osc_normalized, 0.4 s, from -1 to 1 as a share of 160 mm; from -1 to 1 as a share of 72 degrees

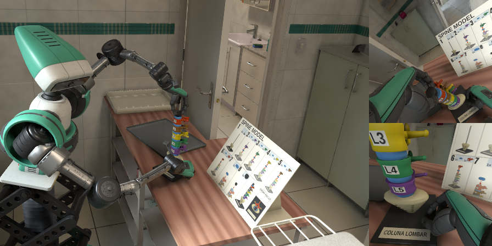R 565 147 24, -25 53 -81, 89 46 2, 3, tips 22 33 123, 17 57 122, 6 44 73, -10 41 65, -21 39 58. L 541 194 308, -1 0 -100, -82 -57 0, 21, tips 17 -30 124, 23 -65 125, 5 -67 125, -10 -43 56, -22 -41 51. Base. Camera 494 -1348 958, 5 91 -41, 100 -2 7

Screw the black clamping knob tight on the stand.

[0.000, 0.000, 0.000, 0.000, 0.000, 0.000, 0.74, 0.000, 0.000, 0.000, 0.000, 0.000, 0.000, 0.000, 0.000, 0.000, 0.000, 0.000, 0.000, 0.000, 0.000, 0.000, -0.004, -0.001, -0.001, -0.001, 0.000, -0.246, 0.87, 0.000, 0.000, 0.000, 0.000, 0.000, 0.000, 0.000, 0.000, 0.000, 0.000, 0.000, 0.000, 0.000, 0.000, 0.000, 0.000, 0.000, 0.000]
